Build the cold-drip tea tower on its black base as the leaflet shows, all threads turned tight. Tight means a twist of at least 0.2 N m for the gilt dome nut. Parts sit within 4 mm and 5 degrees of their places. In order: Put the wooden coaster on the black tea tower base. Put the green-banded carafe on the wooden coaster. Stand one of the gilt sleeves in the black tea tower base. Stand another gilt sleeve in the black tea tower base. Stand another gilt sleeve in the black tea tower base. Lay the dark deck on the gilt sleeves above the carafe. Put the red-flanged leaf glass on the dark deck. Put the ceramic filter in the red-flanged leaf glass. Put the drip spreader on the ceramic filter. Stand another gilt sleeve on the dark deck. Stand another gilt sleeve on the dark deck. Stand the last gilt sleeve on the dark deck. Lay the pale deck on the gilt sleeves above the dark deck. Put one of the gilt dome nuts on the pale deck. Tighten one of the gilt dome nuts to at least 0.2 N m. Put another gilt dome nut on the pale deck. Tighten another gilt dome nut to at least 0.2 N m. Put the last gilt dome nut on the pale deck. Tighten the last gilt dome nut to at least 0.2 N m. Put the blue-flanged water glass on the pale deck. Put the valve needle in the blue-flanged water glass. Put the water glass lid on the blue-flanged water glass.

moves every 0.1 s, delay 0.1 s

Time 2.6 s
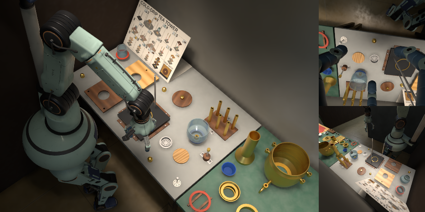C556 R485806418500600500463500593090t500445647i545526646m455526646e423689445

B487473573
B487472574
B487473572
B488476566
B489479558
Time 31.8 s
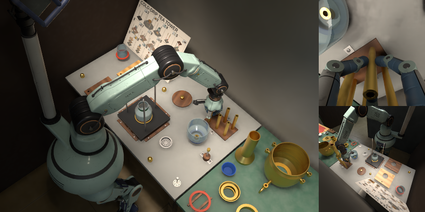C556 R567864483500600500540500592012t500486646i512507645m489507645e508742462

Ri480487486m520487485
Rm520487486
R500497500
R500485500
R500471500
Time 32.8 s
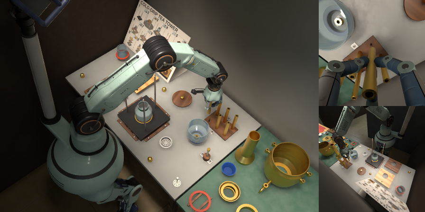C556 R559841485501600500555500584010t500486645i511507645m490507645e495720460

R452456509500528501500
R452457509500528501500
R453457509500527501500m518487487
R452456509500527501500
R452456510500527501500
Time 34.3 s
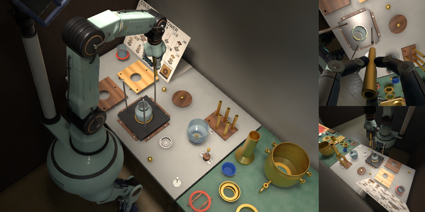C556 R496787498501600500598499482010t500486646i511507645m490506645e442688440

hold
hold
R499501502
R498503503
R498504504
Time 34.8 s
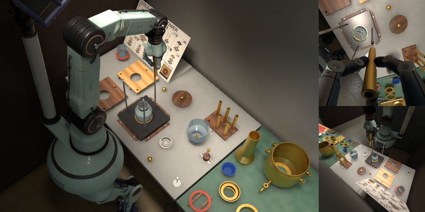C556 R496787499500600500598500482010t500486646i511506645m489506645e443688441

R499503504
R499503504
R499503504
R499504503
R499505502
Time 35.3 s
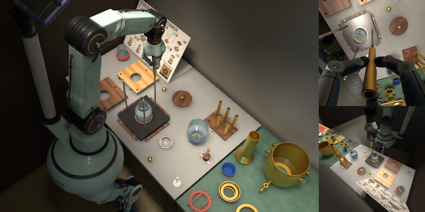C556 R496789501500600500598500482010t500486646i511506645m489506645e444689443

R500505501
R500505500
R499505500
R498504500
R499504500
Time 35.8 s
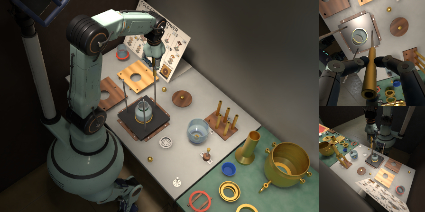C556 R495792501500600500598500482010t500486646i511506645m489506645e445689444

R500505500
R500506500
R500504500
Rt500519489i482486487m517486487
hold
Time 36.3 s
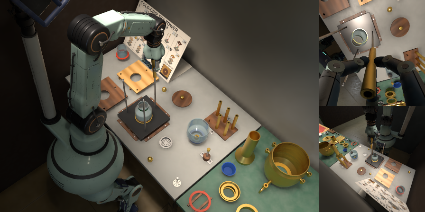C556 R495794501500600500598500482010t500486646i511506645m489506645e445689445

hold
R502512499t500516491i485488490m514487490
R504524499t500514493i488489492m512488492
R503532499499500502500t500513493i489490493m510489493
R501534500496500504500t500512494i490491494m509490494
R501530501492500506500i491492495m509491494
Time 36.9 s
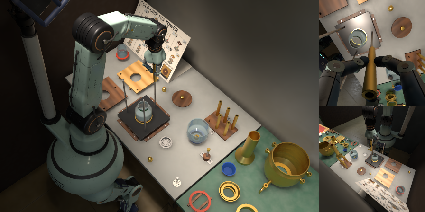C556 R496805501498600498598502482011t500486646i511506645m489506645e452692452

R501523502489500509500t500511494i492492495m508492494
R501520502487500511500
R502520502487500511500i493493496m508492495
R501520502487500511500t500511495
R501520502487500511500i494493497m508493495
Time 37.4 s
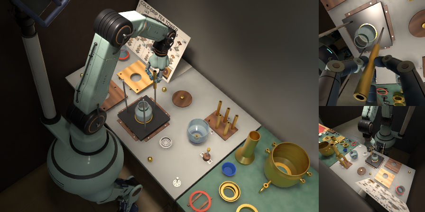C556 R497818502480595477597516480011t500485646i511506645m488505646e466704468

R501521502487500511500
R500523501487500510500i495493497
R500528501490500508500
R499535500494500506500
R499544500497500503500
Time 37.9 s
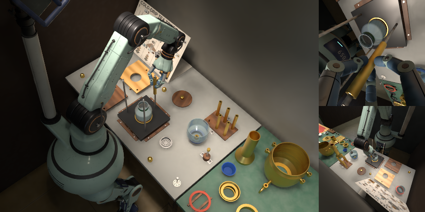C556 R497831502464583458593528476013t500484647i513506645m487506646e478721482

R499550499
R499552499
R499550499
R499538499
R499525499
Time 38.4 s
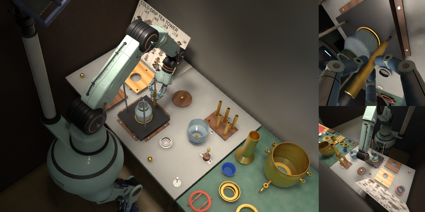C556 R497856502463582456592529475014t500485647i513507645m487506646e486738490

R499514499
hold
Ri492494496m511494494
hold
R500500500
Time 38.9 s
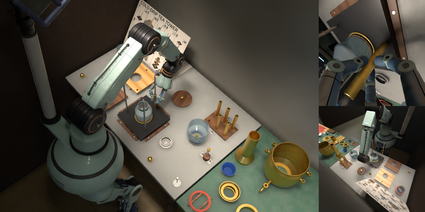C556 R497861502463582457593529475014t500484647i513506645m486505646e486740491

Rm512495494
hold
hold
R500500500
hold
hold
hold
R500500500
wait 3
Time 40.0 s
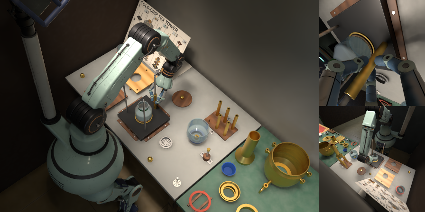C556 R497861502463582457593529475014t500485646i513507646m487506646e486739491

Rt499512494i491494496m512495494
Rt500507497i495497498m507497497
Rt500501500i499500500m501500500
Rt500498500i502501500m498501500
Rt500496500i504502500m496502500
Rt500491499i509505500m492505499
Rt500487499i513508500m489507499
Rt500490500i509506501m491506500
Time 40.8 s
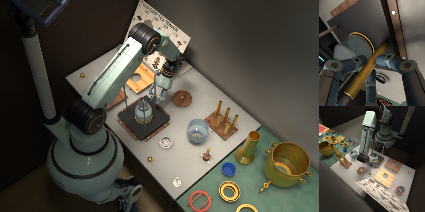C556 R497861502463582456593529475026t500478646i518510646m481509646e486740491

hold
hold
Rm500501500
hold
R499502499
R501497502
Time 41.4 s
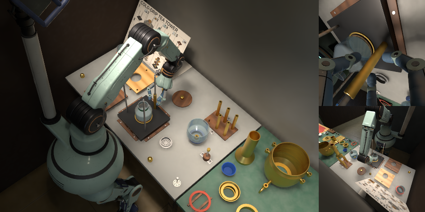C556 R497861502463582456593529475043t500470647i526514647m475515646e486740491

R506484509
R512472515
R516465518
R524466515502499499500
R534474504505499497500
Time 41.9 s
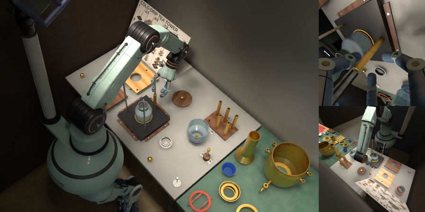C556 R505847509464583457593528476043t500470647i526514647m475515646e485735489

R545482492508499494500
R553490482510498492500
R556496476512497492500
R558498474512496492500
R557499474512496491500
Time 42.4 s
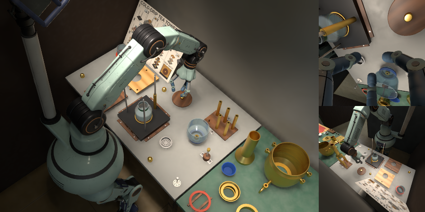C556 R533842500476593473597520485043t500470647i526514647m475515646e493730476

R557499474512496490500
R557499473511495490500
R557499473511495491500
R558500473510495492500
R558501473508495493500
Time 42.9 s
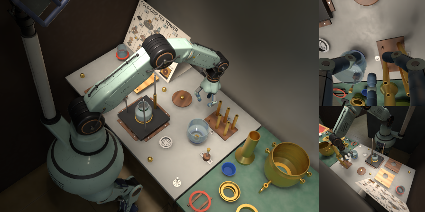C556 R565841486493599493600507496043t500470647i526514647m475515646e502732463

R557502474506494495500
R557502474504494496500
R551502476503494497500
R540502482502495498500
R526502489501496498500
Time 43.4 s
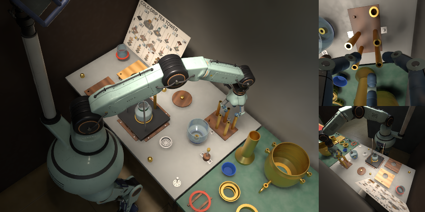C556 R593842474499600500600501507043t500470647i526514647m475515646e515749453

R512502495500498499500
hold
hold
hold
R501523500t500511500i490495500m509495500
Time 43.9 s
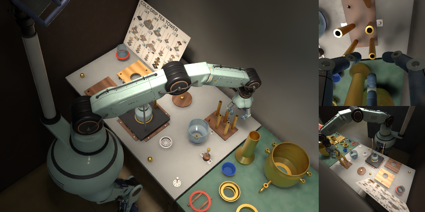C556 R596842472500600500600500509043t500470647i526514647m475515646e516753453

R501545499t500512500i489494500m510494500
R501554500t500512500i489494500m510494500
R501546500i495497500m508496500
R499528500t500506498i493496497m507496497
Rt500505500i495497500m504498500
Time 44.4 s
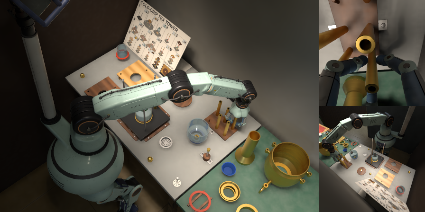C556 R597865472499600500600501509016t500484646i514508647m487508646e520768453

R500500500t500505498i492495496m506496497
Rt500511494i484491491m514492492
Rt500518489i477486483m522487484
hold
hold
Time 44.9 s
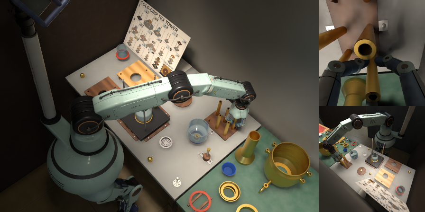C556 R597865472500600500600500509010t500487645i512507646m489505645e519768453

R500485500t500516491m521490486
R500470500
R498459500500502500500
R493454500500505500500
R483449501500511500500
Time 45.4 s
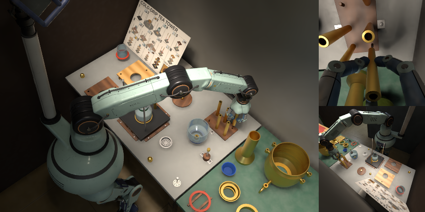C556 R595849472500600500600500505010t500487645i512507646m489505645e517754453

R472448501500517500500
R466447502500521501500
R464447502500522501500
R462450502499521501500m521491487
R459451503500521501500
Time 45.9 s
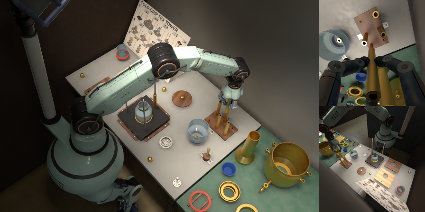C556 R578820473501600500595499469010t500487645i512507646m489505645e500723452

R456454504500521501500
R453456505500520501500
R450459505500519501500
R449462505500519502500
R449464505500519502500
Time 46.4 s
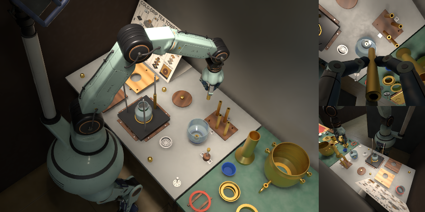C556 R552797475501600500577499436010t500487645i512507646m489506645e475701449

R447465505500519501500
R445469503500519501500
R443472500500520502500
R441479497500521502500
R440486493500522501500i478486484m521492487
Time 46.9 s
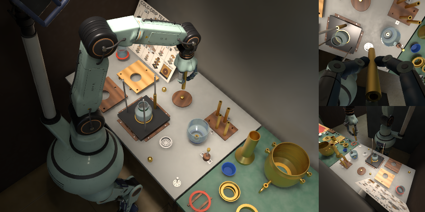C556 R521782476501600500548500412010t500487645i512507646m489506645e447689440

R439494489500523501500
R438501486500523502500
R441509483500522502500
R447514482500520501500
R457515484500517501500
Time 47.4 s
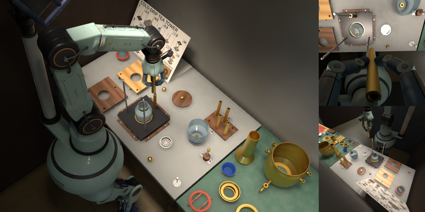C556 R489784468501600500509500400010t500487645i512507646m489506645e421687425

R469512487500512501500
R484507493500507501500
R495502498
hold
hold
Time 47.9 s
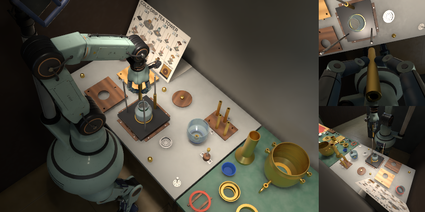C556 R480787464501600500497500400010t500487645i512507646m489506645e415688420

R501501501
R502502502
R504503502499500501500
R505503502
R505503503500500500500
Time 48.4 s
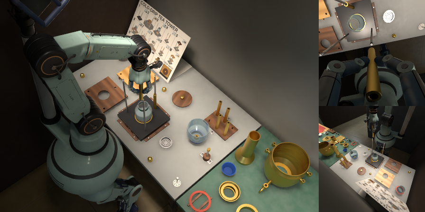C556 R482788465499600499497499400010t500487645i512507646m489506645e418687422

R504502503
R503502502
R503503502
R502505501i477486483m521493488
R501505500
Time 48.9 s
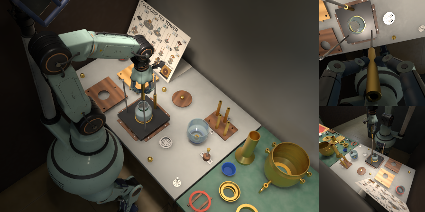C556 R484790466500600500497500400010t500487645i512507646m489506645e420687424

R500505500
R500505500
R501504500
R502504500
R502505500
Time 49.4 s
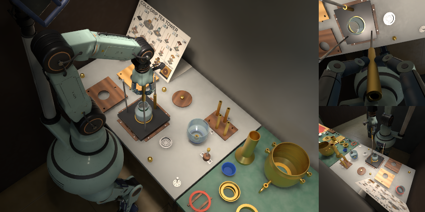C556 R484793466500600500497500400010t500487645i513506646m490507645e422687425

R501505499
R500504499
R500502500m519491488
hold
Ri475487482
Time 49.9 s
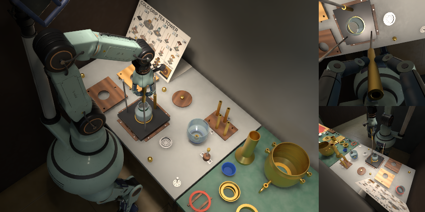C556 R484795466500600500497500400010t500487645i513506646m490507645e423687426

R500500500
R499505500t500513493i478489485m516493491
R497515500t500511494i480490487m514494492
R496525500t500510495i482491489m512495494
R498532500502500502500t500509495i483492489m511496494
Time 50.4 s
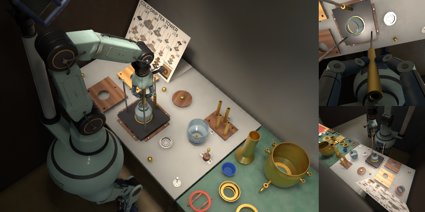C556 R483801466500600500497500400010t500487645i513507646m490507645e426687427

R500533500504500506500t500508496i484492490m511496495
R502527499506500511500m510496495
R502521498508500513500t500507497i485492492
R502520498509500514500i486492492
R502520498509500514500m511497494
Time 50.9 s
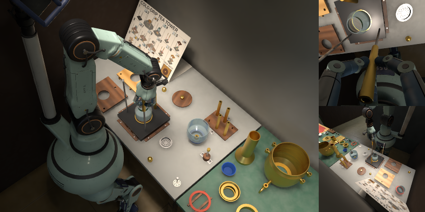C556 R483815466480597511496511401011t500486646i512507645m488507646e444688438

R503520498509500514500i487493493
R502520498509500515500
R502520498509500515500t500510495i490493494m508495495
R502524499509500513500t500509495i492494495m506494496
R501531499506500509500t500510495i491493495m507493496
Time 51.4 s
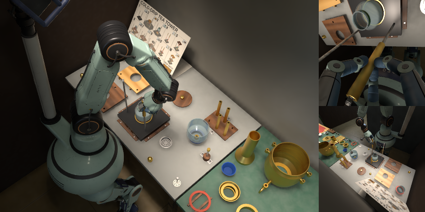C556 R484827465455585527491526404011t500484647i510506644m490510646e471697443

R499538499503500505500t500511495i491495496m506491496
R498546500i492495496m507491495
R498551500501500501500m507490495
R498552500
R497546500
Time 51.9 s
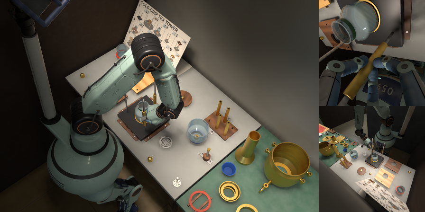C556 R485851465451581530489529405011t500484647i509506644m489509646e495716447

R497534500i494496497m507490495
R497521500
R497510500m506489494
hold
hold
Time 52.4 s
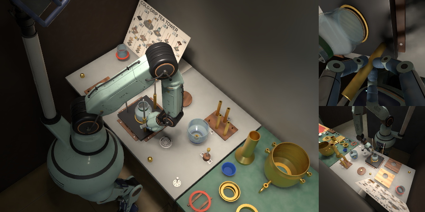C556 R485861465451582530489529405011t500484647i509505644m489508645e502724449

R500500500500500500500t500511494i495498498m506489495
hold
hold
Rt500512494i497498499m507488494
R500500500
hold
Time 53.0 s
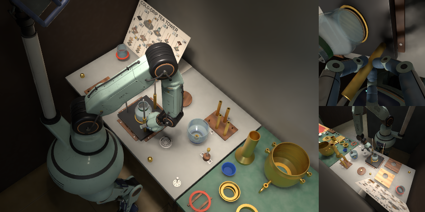C556 R485861465451582530489529405011t500484646i509505644m488507646e502724449

hold
Ri498499499
Rt500510496i498499500m507492496
Rt500504499i499500500m502496499
Rt500499500i501500500m499500500
Rt500497500i503502500m497501500
Rt500495499i505503500m496502499
Rt500487499i514508501m487507500
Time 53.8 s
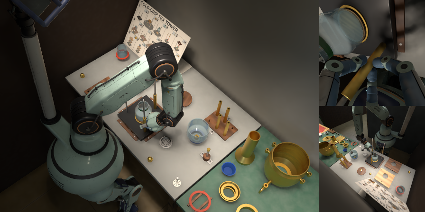C556 R485861465451582530489529405016t500481647i511506644m485509646e502724449

Ri514508502m489506500
Rt500493500m491505501
hold
Ri503502501
hold
R498501501
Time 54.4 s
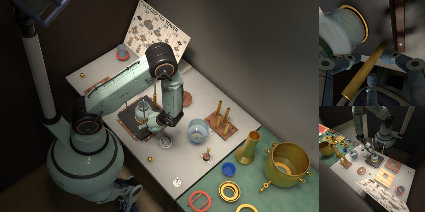C556 R485861465451582530489529405042t500470646i524514646m475515646e502724449

R498500501
R504490497499500500500
R512478492
R519469488
R524465488500499499500
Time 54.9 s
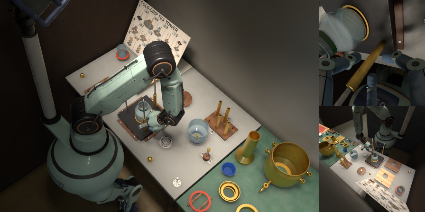C556 R488855463451582530489528405043t500470646i525515646m474515647e498718445

R532470493501494495500
R542477501502489490500
R550487509502483487500
R555494513503479484500
R558498515503476483500
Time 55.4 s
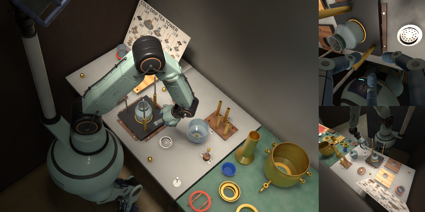C556 R510843463460589523513531406043t500470646i525515646m474515647e492712445

R558499516502476483500
R559499517501475484500
R558499517500474484500
R558499516499474485500
R559499516498473485500
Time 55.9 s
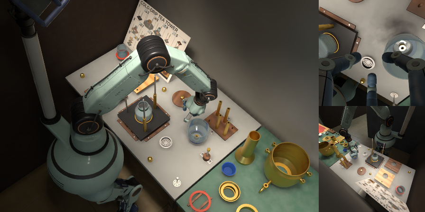C556 R543842471480597511563522425043t500470646i525515646m474515647e498720451

R558500517498474487500
R558500517497473488500
R558501516497473490500
R556502516498474493500
R546503513499478496500
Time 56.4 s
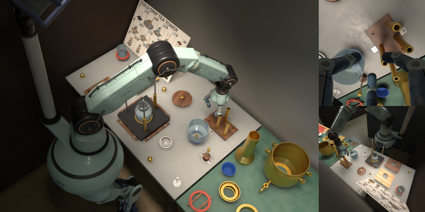C556 R575842479497600501594503465043t500470646i525515646m474515647e508736457

R534503510500483497500
R518502505500491498500
R506501501
R501500500
hold
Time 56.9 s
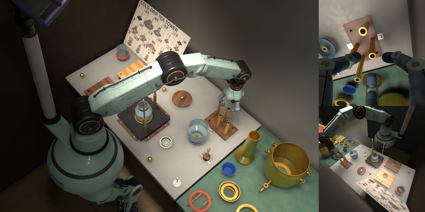C556 R588842483500600499599500485043t500470646i525515646m474515647e512746458

R500503500t500504500i496498500m504498500
R500521500t500512500i490494500m510494500
R500542500i490494500m510494500
R501552500t500512500i490494500m510494500
R501547500t500502499i497498499m503498499
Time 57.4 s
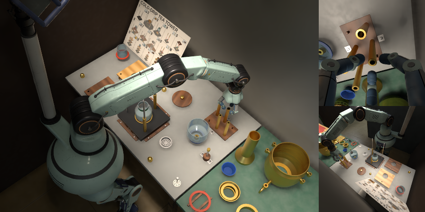C556 R588855482499600499599500485023t500481647i517510647m483510647e515755459

R500530500t500508497i490494495m510494495
R499510500t500501499i498499499m502499499
Rt500508497i490494495m510494495
Rt500514493i483490490m517490490
Rt500518490i478487485m522487485
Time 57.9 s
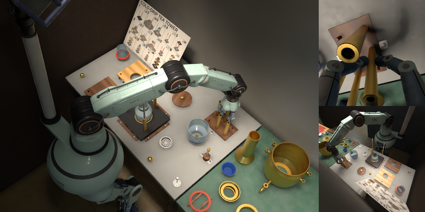C556 R588865482500600499599500485012t500486645i512507645m488507645e516760460

Rt500517491i479489486
hold
hold
R500485500
R500470500
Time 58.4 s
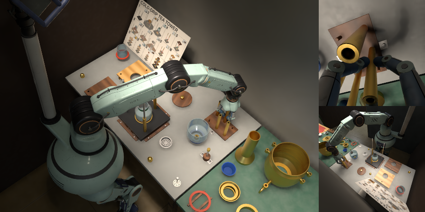C556 R588863482500600499599500485010t500487645i511505645m488507645e515758460

R498459500501499500500
R494456500
R485450501500497500500
R474449501499494500500
R465449501499493501500
